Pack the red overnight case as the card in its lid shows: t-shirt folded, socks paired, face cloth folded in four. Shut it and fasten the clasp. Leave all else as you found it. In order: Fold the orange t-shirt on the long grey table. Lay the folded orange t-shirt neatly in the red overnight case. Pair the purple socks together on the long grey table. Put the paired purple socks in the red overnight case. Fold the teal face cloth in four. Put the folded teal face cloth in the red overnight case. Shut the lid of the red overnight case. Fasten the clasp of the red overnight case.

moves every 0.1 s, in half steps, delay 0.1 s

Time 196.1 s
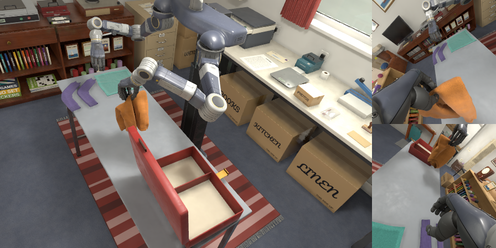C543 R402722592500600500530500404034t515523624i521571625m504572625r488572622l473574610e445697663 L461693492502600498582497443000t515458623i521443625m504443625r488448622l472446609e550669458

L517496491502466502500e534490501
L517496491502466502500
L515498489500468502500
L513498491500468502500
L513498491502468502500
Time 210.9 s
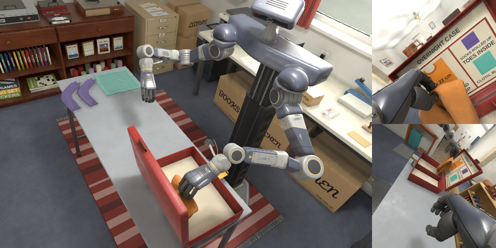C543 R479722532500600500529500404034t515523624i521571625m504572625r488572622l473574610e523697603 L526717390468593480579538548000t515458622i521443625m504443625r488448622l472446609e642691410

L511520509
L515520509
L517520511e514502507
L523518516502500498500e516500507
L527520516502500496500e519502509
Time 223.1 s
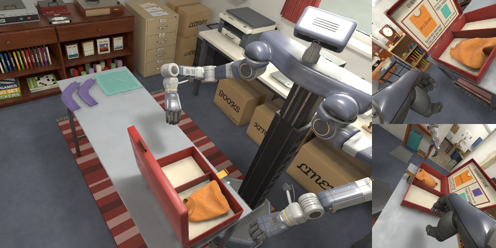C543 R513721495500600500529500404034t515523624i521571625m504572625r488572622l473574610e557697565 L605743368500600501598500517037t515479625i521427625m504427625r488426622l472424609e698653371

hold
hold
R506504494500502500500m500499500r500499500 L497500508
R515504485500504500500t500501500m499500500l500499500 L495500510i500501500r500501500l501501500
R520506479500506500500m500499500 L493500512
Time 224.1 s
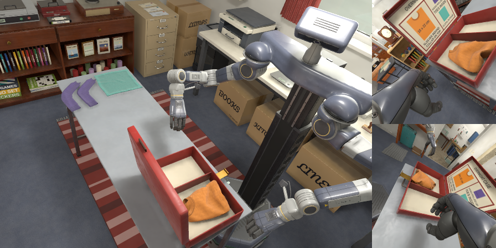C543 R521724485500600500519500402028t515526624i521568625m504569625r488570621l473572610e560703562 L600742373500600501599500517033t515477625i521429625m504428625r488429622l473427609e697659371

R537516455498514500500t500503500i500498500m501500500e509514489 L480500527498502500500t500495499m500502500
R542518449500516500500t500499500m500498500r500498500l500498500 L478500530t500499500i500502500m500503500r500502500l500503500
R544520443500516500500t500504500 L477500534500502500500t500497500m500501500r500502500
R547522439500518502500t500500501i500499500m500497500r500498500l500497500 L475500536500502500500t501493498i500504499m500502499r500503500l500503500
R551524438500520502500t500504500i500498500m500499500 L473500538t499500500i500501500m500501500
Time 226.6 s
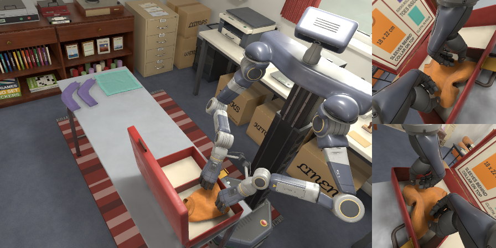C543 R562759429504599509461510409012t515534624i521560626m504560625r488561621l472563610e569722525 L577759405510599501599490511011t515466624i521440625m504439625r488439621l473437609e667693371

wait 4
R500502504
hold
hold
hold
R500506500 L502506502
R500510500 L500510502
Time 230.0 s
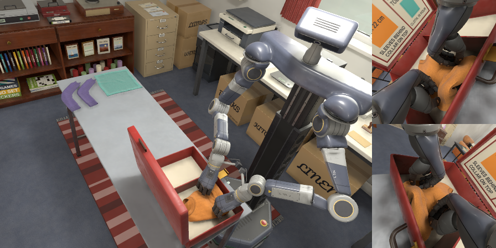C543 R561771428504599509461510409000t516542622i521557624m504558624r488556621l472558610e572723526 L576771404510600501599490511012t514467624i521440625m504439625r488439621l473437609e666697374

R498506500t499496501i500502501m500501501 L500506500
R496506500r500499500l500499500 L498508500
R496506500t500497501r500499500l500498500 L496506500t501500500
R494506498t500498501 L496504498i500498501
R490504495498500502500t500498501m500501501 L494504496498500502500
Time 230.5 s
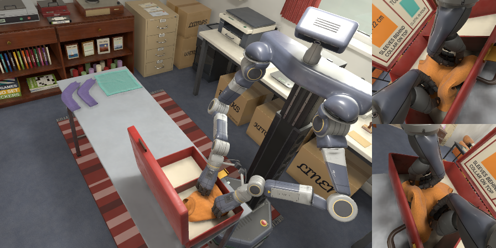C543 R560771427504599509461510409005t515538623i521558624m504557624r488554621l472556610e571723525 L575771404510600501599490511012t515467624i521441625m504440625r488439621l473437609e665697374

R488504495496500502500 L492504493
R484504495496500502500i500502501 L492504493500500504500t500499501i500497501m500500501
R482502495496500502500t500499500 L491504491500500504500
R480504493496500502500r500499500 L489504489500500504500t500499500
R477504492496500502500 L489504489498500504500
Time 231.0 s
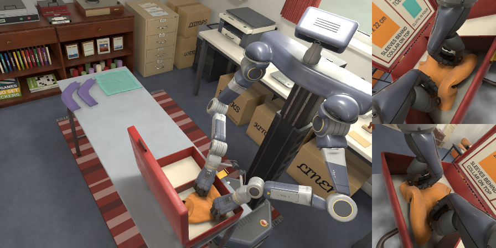C543 R556772425503600506461506408005t515537624i521558625m504557625r488554621l472556610e569722525 L573771402506600501599493511012t515467625i521440626m504440626r488439621l473437609e665697374

R476504494496500502500e480492499 L489504489498498504500
R478504494 L489504489500498504500
R478504496498502502500 L489504487500500504500i500497500
R482504497496500502500 L491504489
R484504497 L493504491498500502500
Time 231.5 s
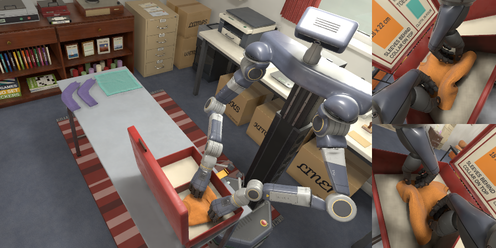C543 R551772423502600503461503408006t515537624i521558625m504557625r488553621l472556610e566721524 L570771399503600501599497512012t515466625i521439625m504440626r488439621l473437609e664697374

R486504499498500502500 L495502492m500500499
R488502499 L494502494500500502500
R490504501 L496504496
Li499500500
R498504502 L500502500
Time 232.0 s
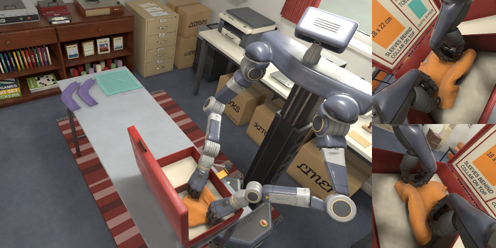C543 R549772422501600501461502408006t515537624i521558625m504557625r488553621l472556610e565721524 L568771397502600500599498512012t515466625i520439625m504440625r488439621l473437609e664697374

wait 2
R500498502 L500498502i501500501
R500494502 L500494502t499501500m500499501
R500492502t500499500r500502500l500502500 L500490502
R500488502t500497500i500502500m500502500r500506500l500505500 L502488502t500501500
R500486502t500496500m500503500r500508500l500506500 L502486502i500500499
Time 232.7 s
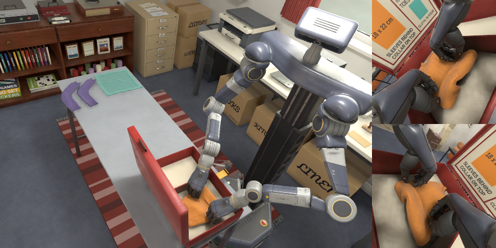C543 R548770422501600502461502408007t515536624i521559625m504558625r488554621l472556610e564720524 L568770397502600500599498512013t515467625i521439626m504439626r488439621l473437609e664696373

R502484502i500502500m500503500l500506500 L502484502r500499500l500499500
R502484502 L502484502e499484490
R502484504t500496500i500503500m500504500r500504500l500505500 L502484504t500503500i500497500m500497500r500497500l500497500e499484490
R504482504498500502500i500503500 L504484504500500502500r500497500l500497500e505488492
R508482507t500495500i500505500m500505500r500505500l500505500 L506482506t500504500i500497500m500496500r500497500l500497500
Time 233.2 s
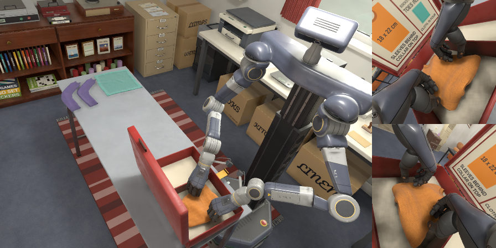C543 R549765423501600501461502408016t515531624i521562625m504562625r488563621l472565610e564720525 L568765398502600500599498512016t515469625i521437625m504438626r488437621l473435609e665694372

R513484513498500502500i500504500m500504500r500504500l501504500 L509482509500500504500t500504500i500496500m500496500r500496500l500496500
R515486515496500502500t500496500i500505500m500505500r500505500l501505500 L511484513
R517492517t500495500i500505500m500505500r500505500l500505500 L515492515500500504500t500505500i500495500m500495500r500494500l500494500
R519498519496500502500t500495500i500505500m500504500r500504500l500504500 L515500515498500504500t500503500i500497500m500497500r500497500l500497500
R518510521t500494500i500505500m500505500r500505500l500505500e532508522 L515510517498500504500t500506500i500494500m500494500r500494500l500494500
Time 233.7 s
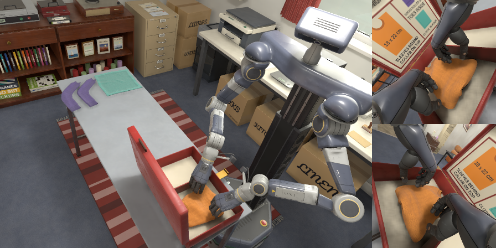C543 R552761426499600498461498408030t515525624i521569625m504570625r488570621l473572610e571723529 L571761400498600500599502512027t515474625i521432625m504432626r488431622l473429609e670695373

R520520522496500502500i500504500m500504500r500504500l500504500e532508522 L517520517500500504500t500503500i500497500m500497500r500498500l500498500
R515524515t500496500i500503500m500504500r500504500l500504500e527506518 L511524511500500504500t500505500i500495500m500495500r500495500l500495500
R509524509498500502500m500502500r500502500 L506526506500500504500
R504526504 L504526504
R502524502t500499501 L502522502
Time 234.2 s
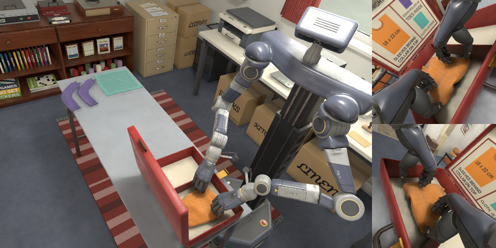C543 R556766429498600495461495408041t515519624i521574625m504575625r488575621l473577610e578724533 L574766403495600499599505512039t515480625i521426625m504425626r488425622l473423609e674699378

R500522502 L502520502
R500520502 L502520502
R502518502 L500518502
R502516502 L500514500
R502514502 L500512502
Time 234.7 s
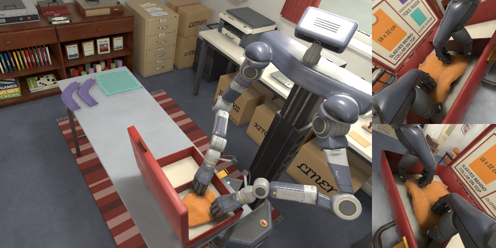C543 R555771429498600496461495408041t515518625i521574625m504575625r488575621l473577610e578724533 L574771403495600499599505512040t515481625i521425625m504425626r488424622l473423609e673701379

R502512502 L502512502
L502510502
hold
R502506502500500498500
Rm500500501
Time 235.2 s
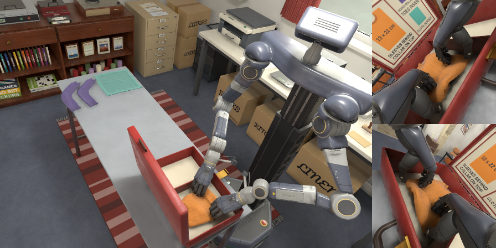C543 R556772429498600495461494408041t515519625i521575625m504575625r488575621l473577610e578724533 L574772403494600499599506512040t515481624i521425625m504425626r488424622l473423609e674702380

Ri500500501
Rt501500500
Lm500500499
R500508502500500500500t500502500i500498500m500499500r500495500l500496500 Lt501497500m500501500r500504500l500504500
R500508502498500500500t501509499i500495499m500497500r500493500l500493500 L502506500500500500500t501492499i500502500m500502500r500506500l500506500
R502506502498500502500t501516497i500491498m500496499 L502506500500500502500t501487498i500505500m500503500
R502506502498500502500t501518496i500490498m500495499r500496500l500496499 L500506500500500504500t501483496i500508499m500505499
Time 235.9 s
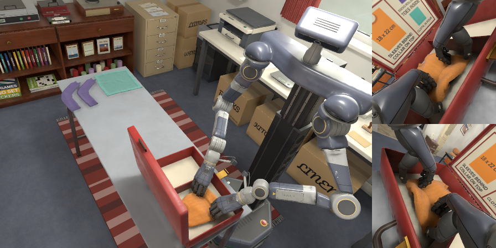C543 R555772429498600493461493408035t515523624i521572625m504573625r488570621l472573610e578724534 L574772403493600499599507512035t515476624i521426625m504426625r488429622l472427609e674702380

R502506502498500502500t501514496i500491498m500495499r500497500l500497500 Lt501485497i500509499m500505499r500502500l500502500
Rt500507498m500496499r500496500l500497500 Lm500505499r500503500l500503500
Rt500500501i500497500m500497500r500496500l500496500 Lt500498500m500503500r500504500l500504500
Rt500497502 Lt500502501m500503500r500504500l500504500
Rt500501501i500497500m500498501r500498500 Lt499504501i500502500m500501500l500502500
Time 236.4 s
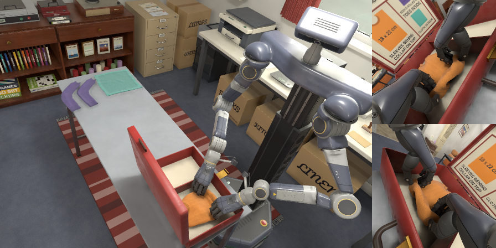C543 R556772429496600492461491408016t516535622i521565624m504568624r488565622l472567609e578724535 L573772403491600499599509512014t516462622i521432625m504432624r488433622l472432609e675703381

Rr500497500l500498500 Lt499509503i500499501m500500501r500499500l500499500
R500506502t500507498i500494499m500496500l500497500 Lt499505502m500499501r500501500l500501500
R498506502t500506498r500497500l500497500 L502506500t500497499i500503499m500501500
Rt500502500i500496500r500497500l500497500 L500506500t501487496i500507498m500504499r500503500l500503500
Rt499499501i500498500 Lt501490497i500506499
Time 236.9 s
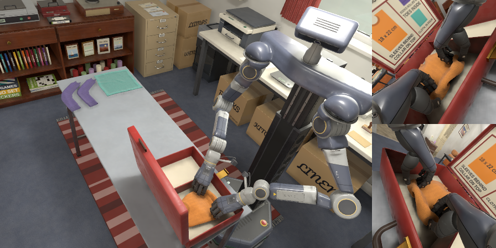C543 R555772429496600492461491408011t516537622i521562624m504564624r488562622l472563609e578724534 L573772403491600499599509512019t515467623i521433625m504433625r488436622l472434609e675703381

R500504502500500500500t499497501i500499500r500498500 Lt501495499i500504500m500502500
Rr500498500l500498500 Lt500499500
R500506504t499500500i500498500r500498500 Lt501493498i499506498m500503499r500501500l500501500
Rt500502500 Lt501491497i499507498m500504499
R500506502t501507498i499496499m500497500 Lr500502500l500501500
Rt501512496i499493497m500496499 L502506500r500501500l500501500
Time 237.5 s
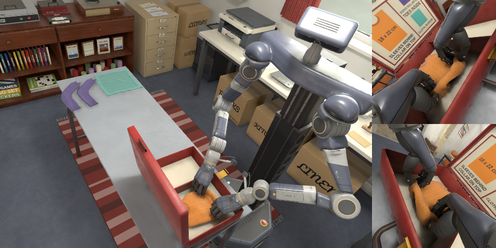C543 R555772428496600491461491408012t516535623i521561625m504564624r488559622l472560609e578724534 L573772403491600499599509512008t516458621i521436624m504436624r488438622l472436609e675703381

R500506502t501512496i499493498m500496499r500498500 L500504500i500507499
Ri500493498 Lt500493498
Rl500499500 Lm500503499r500501500l500501500
Rm500497500 L502506500i500507498m500504499
R498504502t501510497 Lt501492497r500502500l500502500
hold
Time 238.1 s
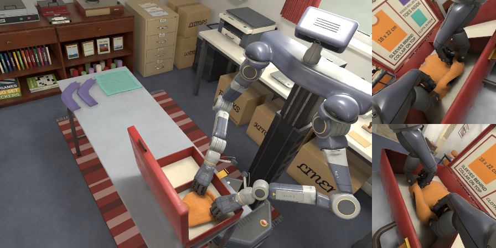C543 R555772428496600492461491408007t516538622i521560625m504561624r487558622l472559609e578724534 L573772403491600499599509511006t516458622i521437625m504437625r488439622l472437609e674703381

R500506502i499493498m500497499r500498499l500499500
Rt501511496i499492498m500496499 L502506500
hold
R498506502 L500506500
Rr500498500l500499500
Rt501512496i500492497
R500506502
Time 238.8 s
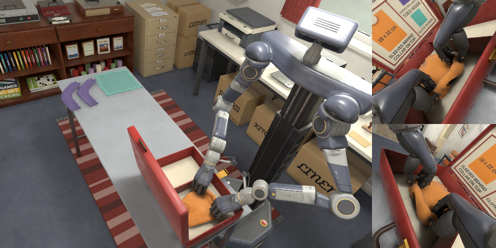C543 R555772428497600492461491408006t516538623i521559625m504560625r487556622l472557609e578724534 L572772403491600499599509511006t516458622i521437625m504437625r488441622l472439609e674703381

Rm500496499
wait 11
L502504500
R498500502 L502498500
R496494502 L500494498
R496488502i500492498 L498488498
R496484502r500499500l501499500 L498484498
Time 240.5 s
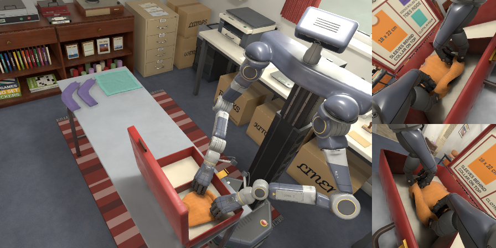C543 R555771428497600492461491408006t516538623i521559625m504559625r487555622l472557609e578724534 L572771403492600499599508512005t516458622i521437625m504437625r488441622l472439609e674702380

R496482502t501512496 L498482498i499507498
R496478502i499491497r500499500 L496478498
R494474500500502500500t501513496l500499500 L494474498
R492472499500504500500m501496498r500499500 L494472496500498500500m500504499
R492470499500504500500 L494470494
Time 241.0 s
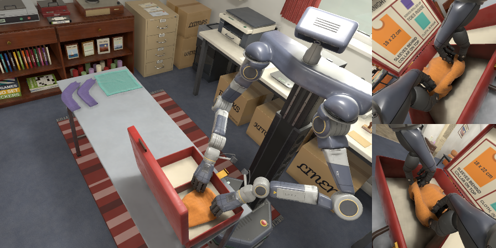C543 R553765427497600492460491409005t516539623i521559625m504559625r487554622l473556609e577724532 L571765402492600499599508512005t516458621i520438625m504437625r488441622l472439609e673699377

R490466499502506500500t501513495i500490497m500495498 L493464491498498500500t501492497
R490460497502506500500 L491460491498498500500e484474477
R488458499500506500500 L489458489500496498500
R484456497500506500500r500499500l500499500 L487456489
R482454497502506498500t501514495 L485454487500498498500
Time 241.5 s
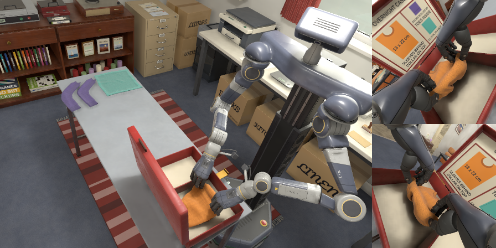C543 R550754426496600493455492411005t516539623i522559626m504559625r487554622l473556609e573723529 L568754399493600499599507514005t516458622i521438625m504438625r488441622l472439609e669693372

R482452495502506498500 L485452485
R480452493500506500500 L483452485500496500500r500501500
R477452490500506500500 L481452483
R475454490502508500500 L479452482500498498500
R475454490502508500500 L479454482498498498500e472458478
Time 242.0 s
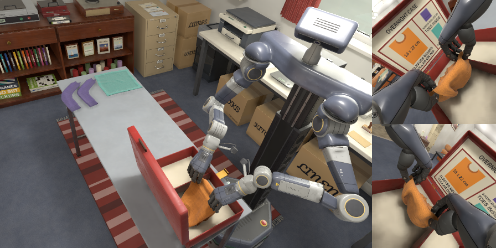C543 R544740423497600494450494414005t515539623i522559626m504559625r487553622l472555609e560718522 L563740394493600499598507516005t516457622i521437625m504438625r488442622l472439609e663685367

R477456492502506500500 L479456482498496498500e473460480
R480458493500506500500 L483458485e477466484
R482460495500506500500 L487458487500498500500e481468487
R486462497502506500500 L489460489500496500500l500501500
R488464497502506500500 L491464491500496498500
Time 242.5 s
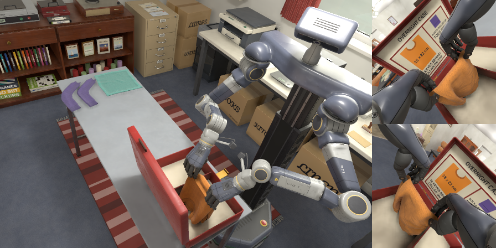C543 R539728420497600495445494417005t515539623i522559626m504559625r487553622l472555609e551712515 L558727391495600499598505518005t516457622i521437625m504438625r488442622l472439609e658677363

R490468497 L493468491
R490472499502504498500e473474482 L494472494
R492476501502506498500e475474484 L496476494500496498500
R494480502 L496478496
R496482502500504500500 L498482496
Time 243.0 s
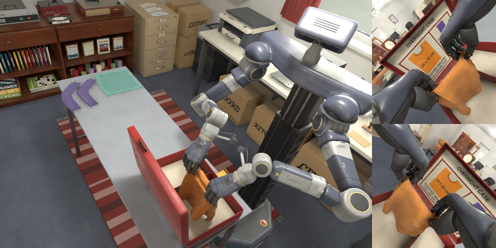C543 R537719419498600496441496419005t515539623i522559626m504559625r487553622l472555609e545707511 L555719389496600500598504521005t516458622i521438625m504438625r488442622l472440609e655672361

R496484502 L500484496498498500500
R496488504502502500500 L500486496
R496490504 L500488496
R496496504502502500500 L500494496500498500500
hold
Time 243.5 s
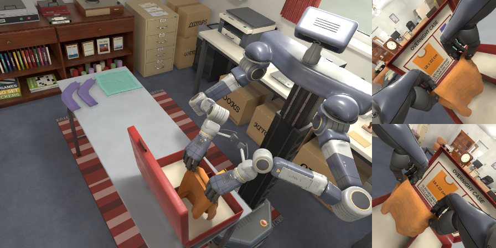C543 R536714418498600497440496420005t515539623i522559626m504559625r487553622l472555609e543705508 L555714389496600499598504521005t516458622i521438625m504438625r488442622l472440609e654670361

hold
hold
hold
hold
hold
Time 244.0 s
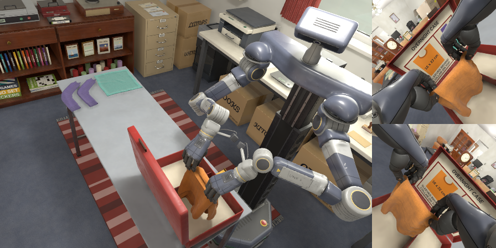C543 R536714418498600497440497420005t515539623i522559626m504559625r487553622l472555609e543704508 L555714389496600499598504522005t516458622i521438625m504438625r488442622l472440609e654670361

hold
hold
hold
hold
hold
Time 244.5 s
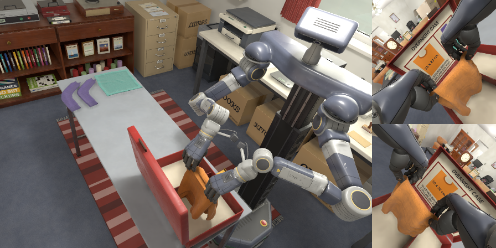C543 R536714418498600497440497420005t515539623i522559626m504559625r487553622l472555609e543704508 L555714389496600499598504522005t516458622i521438625m504438625r488442622l472440609e654670361

hold
hold
hold
hold
hold
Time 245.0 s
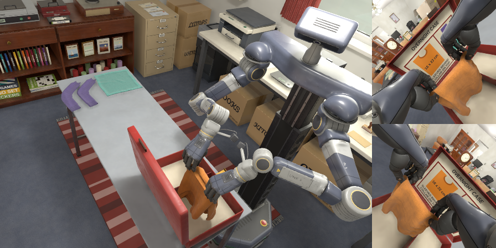C543 R536714418498600497440497420005t515539623i522559626m504559625r487553622l472555609e543704508 L555714389496600499598504522005t516458622i521438625m504438625r488442622l472440609e654670361

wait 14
R494506502498500502500 L498506496
R490508497 L493508491498498502500
R488512497498500502500 L491510491498498504500
R488512495498500504500 L491510491
R486512495498500504500 L491510489500498504500
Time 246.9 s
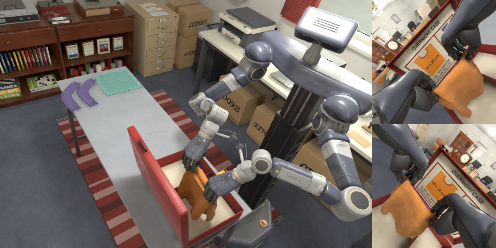C543 R535715417497600495440495420005t515539623i522559626m504559625r487553622l472555609e544705508 L553715387495600499597505522005t516458622i521438625m504438625r488442622l472440609e653671361

R486510493498498504500 L489510489498498504500e496498500
R484510493 L489510489498498504500e494496500
R482512493498500504500 L487510489498498504500
R480510493496500504500 L483510485498498506500
R479510490496498504500 L481508485498500506500
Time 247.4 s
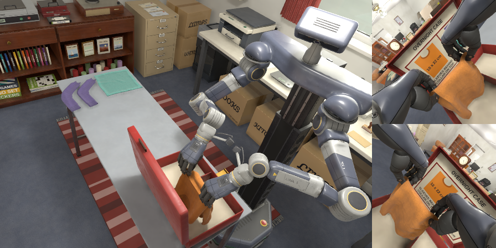C543 R531717413494600493441491420005t515539623i522559626m504559625r487553622l472555609e544705508 L549717384491600498597509523005t516458622i520438625m504438625r488442622l472440609e652673361

R473508488496498504500 L477506482500500506500
R469506484496498504500 L472506478500502504500
R465506481496498504500i499489496 L468506476498502504500
R463508481496498504500 L468506476498502506500
R467508486496498504500e488488499 L473506480497502508500e486496501
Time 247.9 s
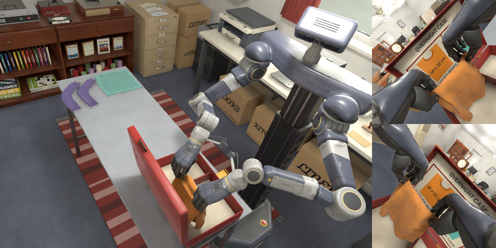C543 R523718408492599489443486419005t515539623i522559626m504559625r487553622l472555609e543704507 L541718379487599497597514522005t516458622i520438625m504438625r488442622l472440609e648674362

R477510492496498504500 L481510485498502506500
R492524501496498504500 L496524496
R507538511 L512536507500500502500
R519538519 L523534514
R528528524500498500500 L533526518500502502500
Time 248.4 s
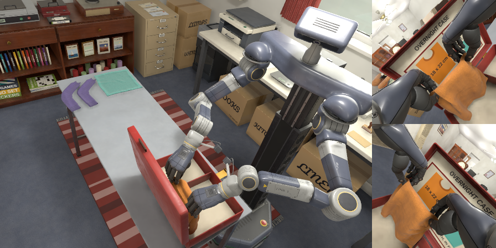C543 R521723406490598485445483419005t515539623i522559626m504559625r487553622l472555609e545707510 L538723377483599497596517520005t516457622i520438625m504438625r488442622l472440609e649678363

R538522529 L540522525
R544518531 L546518529500502500500e534510503
R546518531502498500500 L548518530500502496500
R544520531504496498500e517514519 L546520529500502494500
R542522531506496496500e515512517 L544524529500504494500
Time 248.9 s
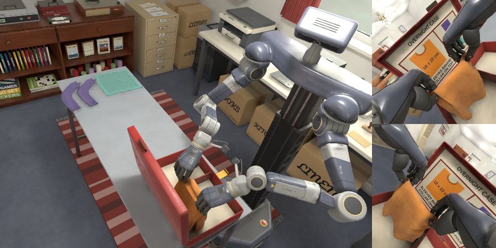C543 R532728414491599486446483417005t515539623i522559626m504559625r487553622l472555609e553714517 L550728385484599497597516518005t516457622i520438625m504438625r488442622l472440609e659682365

R542524529506496496500e519514515 L542524527501504492500
R542526527506496496500e521514514 L542526525501502492500
R540526527506498496500 L542528527501502492500
R538528527506498496500 L540530527501504492500
R534532525506496496500 L536530525500504494500
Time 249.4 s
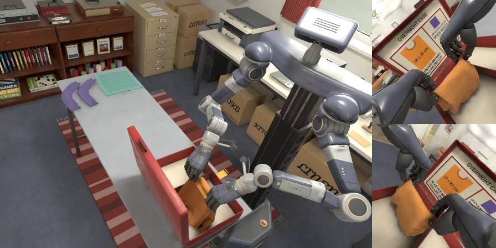C543 R543735421494599491448490415005t515539623i522559626m504559625r487553622l472555609e561719521 L561735392490599498598510515005t516457622i520438625m504438625r488442622l472440609e665685367

R532534522506496496500 L534534523500504494500
R532534522504496496500 L533534520500504494500
R531534520504498496500 L529534520500502494500
R527534520506498496500 L527534518501502492500
R525534518506496496500e517506509 L525534518501502492500e502498500
